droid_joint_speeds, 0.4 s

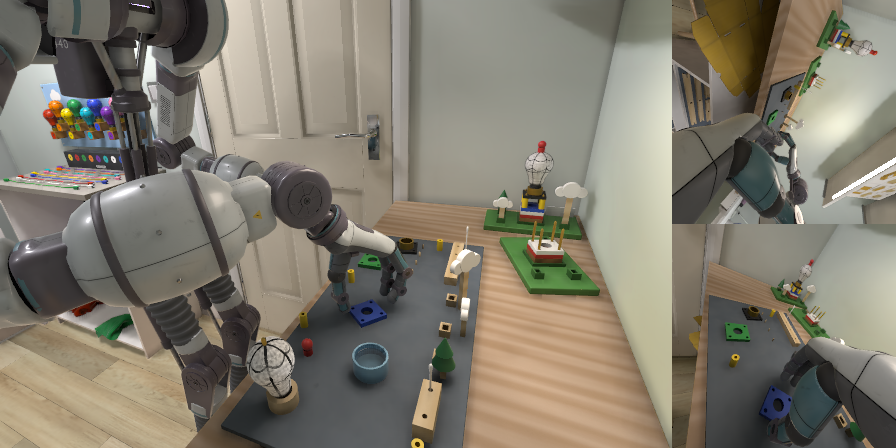R joints 20 47 -34 117 44 -59 4, 527 -180 47, -1 0 -100, 78 63 -1, 66, tips 21 15 153, 30 101 155, 6 102 155. L joints -33 19 0 119 128 -44 40, 319 127 146, 30 -72 62, -69 29 66, 119, tips 21 14 152, 30 -130 154, 6 -130 154. Torso joints 563. Base. Camera 632 -689 415, -26 88 -40, 96 25 -7

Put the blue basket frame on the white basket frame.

[-0.02, -0.01, -0.01, -0.04, -0.02, 0.05, -0.02, 0.44, 0.000, 0.000, 0.000, 0.000, 0.000, 0.000, 0.000, 0.000, 0.000, 0.00, 0.00, 0.00, 0.00, 0.00, 0.00, 0.00, 0.00, 0.000, 0.000, 0.000, 0.000, 0.000, 0.000, 0.000, 0.000, 0.000, 0.000, 0.000, 0.000, 0.000]
